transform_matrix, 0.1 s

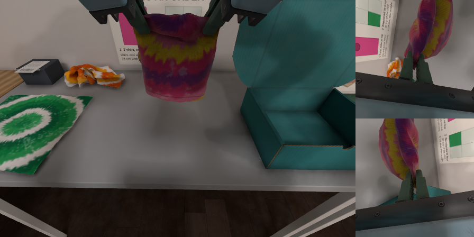R 552 -57 303, 65 24 -72, 74 1 67, 7. L 553 60 304, 66 -18 -73, -75 -1 -67, 8. Base. Head 0 42. Camera 242 0 363, 74 0 -67, 0 -100 0
right matrix: -0.168 0.743 0.647 0.552 0.971 0.010 0.241 -0.057 0.173 0.669 -0.723 0.303; gripper: 0.007
left matrix: -0.113 -0.745 0.657 0.553 -0.985 -0.005 -0.175 0.060 0.134 -0.667 -0.733 0.304; gripper: 0.008
base: 0.000 0.000 0.000
head: -0.002 0.732

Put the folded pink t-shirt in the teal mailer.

right matrix: -0.169 0.743 0.647 0.552 0.970 0.011 0.241 -0.057 0.172 0.669 -0.723 0.303; gripper: 0.005
left matrix: -0.111 -0.745 0.658 0.553 -0.985 -0.007 -0.174 0.060 0.135 -0.667 -0.733 0.304; gripper: 0.005
base: 0.000 -0.016 0.000
head: -0.003 0.733
